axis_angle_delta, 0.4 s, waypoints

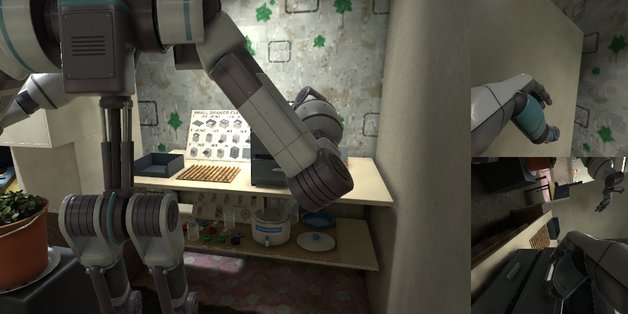R 448 -440 964, 71 -9 -70, 12 99 -1, 26, tips 23 26 153, 23 89 154, 9 56 79. L 656 297 1217, 79 -11 -60, -47 -73 -49, 56, tips 22 -20 153, 30 -96 155, 6 -96 154. Base. Camera -828 -343 1253, 96 6 -27, 5 -100 -3

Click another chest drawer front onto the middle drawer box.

right position: 0.3 0.0 0.0; rotation: -0.40 -0.91 -0.10 0.1; gripper: 1.1; thumb: 0.3 3.6 -1.1; index: 0.5 -3.5 -1.1; middle: 0.0 -0.1 0.1
left position: 0.0 0.0 -0.1; rotation: -0.05 -0.46 -0.89 0.3; gripper: 5.6; thumb: 0.0 0.0 0.0; middle: 0.0 0.0 0.1
base: 0.0 0.0 0.0
